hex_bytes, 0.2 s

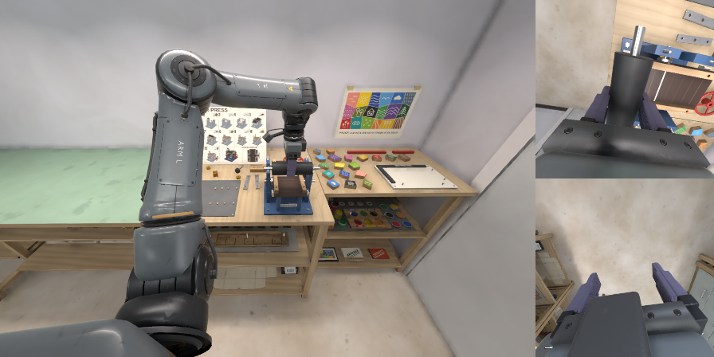R 298 343 -384, 0 100 0, 12 0 -99, 94. L 83 379 575, 0 100 0, -1 0 100, 50. Base. Head 83 36. Camera 603, 0 59 80, 100 0 0

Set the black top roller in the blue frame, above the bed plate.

80080080080080080000080080080080080080094484DA80800800800
